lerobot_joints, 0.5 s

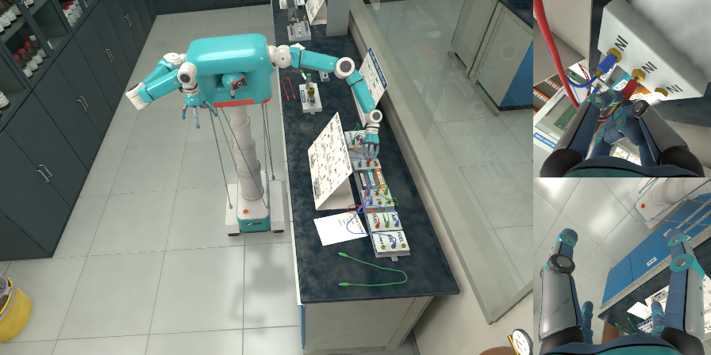R joints 86 40 -46 102 99 -115 -8, 401 -120 1290, 0 0 -100, 0 100 0, 126, tips 0 -73 123, 72 0 123, 0 72 123, -72 0 123. L joints 18 81 -66 57 11 32 73, 409 682 933, 72 -17 -68, -67 13 -73, 0, tips 0 -17 96, 7 0 124, 0 16 68, -8 0 124. Torso joints 614. Base. Camera 1650 225 2226, -67 -4 -74, 3 100 -8
{"right_j1.pos": 85.9, "right_j2.pos": 39.8, "right_j3.pos": -46.3, "right_j4.pos": 102.4, "right_j5.pos": 99.2, "right_j6.pos": -114.9, "right_j7.pos": -7.6, "right_grip.pos": 100, "right_thumb_x.pos": 0.0, "right_thumb_y.pos": -72.6, "right_thumb_z.pos": 123.2, "right_index_x.pos": 72.4, "right_index_y.pos": 0.0, "right_index_z.pos": 123.3, "right_middle_x.pos": 0.0, "right_middle_y.pos": 72.4, "right_middle_z.pos": 123.3, "right_ring_x.pos": -72.4, "right_ring_y.pos": 0.0, "right_ring_z.pos": 123.3, "left_j1.pos": 18.0, "left_j2.pos": 81.4, "left_j3.pos": -66.1, "left_j4.pos": 57.2, "left_j5.pos": 11.2, "left_j6.pos": 32.3, "left_j7.pos": 72.8, "left_grip.pos": 0, "left_thumb_x.pos": 0.0, "left_thumb_y.pos": -17.4, "left_thumb_z.pos": 95.8, "left_index_x.pos": 7.3, "left_index_y.pos": 0.0, "left_index_z.pos": 123.6, "left_middle_x.pos": 0.0, "left_middle_y.pos": 16.5, "left_middle_z.pos": 68.0, "left_ring_x.pos": -8.1, "left_ring_y.pos": 0.0, "left_ring_z.pos": 123.6, "t1.pos": 613.9, "forward.pos": 0.0, "left.pos": 0.0, "turn_left.pos": 0.0}

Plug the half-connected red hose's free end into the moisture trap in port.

{"right_j1.pos": 86.0, "right_j2.pos": 39.6, "right_j3.pos": -46.4, "right_j4.pos": 102.1, "right_j5.pos": 99.1, "right_j6.pos": -114.9, "right_j7.pos": -7.7, "right_grip.pos": 100, "right_thumb_x.pos": 0.0, "right_thumb_y.pos": -72.5, "right_thumb_z.pos": 123.2, "right_index_x.pos": 72.3, "right_index_y.pos": 0.0, "right_index_z.pos": 123.3, "right_middle_x.pos": 0.0, "right_middle_y.pos": 72.3, "right_middle_z.pos": 123.3, "right_ring_x.pos": -72.3, "right_ring_y.pos": 0.0, "right_ring_z.pos": 123.3, "left_j1.pos": 17.8, "left_j2.pos": 79.7, "left_j3.pos": -66.1, "left_j4.pos": 55.0, "left_j5.pos": 11.1, "left_j6.pos": 33.0, "left_j7.pos": 72.2, "left_grip.pos": 0, "left_thumb_x.pos": 0.0, "left_thumb_y.pos": -23.3, "left_thumb_z.pos": 85.2, "left_index_x.pos": 1.6, "left_index_y.pos": 0.0, "left_index_z.pos": 120.0, "left_middle_x.pos": 0.0, "left_middle_y.pos": 17.5, "left_middle_z.pos": 78.8, "left_ring_x.pos": -1.6, "left_ring_y.pos": 0.0, "left_ring_z.pos": 120.0, "t1.pos": 613.8, "forward.pos": 0.0, "left.pos": 0.0, "turn_left.pos": 0.0}
